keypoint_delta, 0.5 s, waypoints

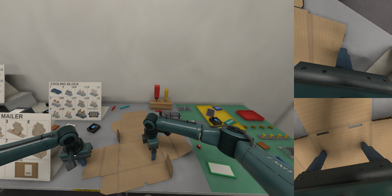R 22 529 341, 1 100 0, 22 0 -97, 100. L -318 532 264, -1 100 0, -98 -1 -22, 0. Base. Camera 544, 0 50 87, 100 0 0

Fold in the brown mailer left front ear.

R500518499500500495499500504 L516462505503500502503499502 B500500500
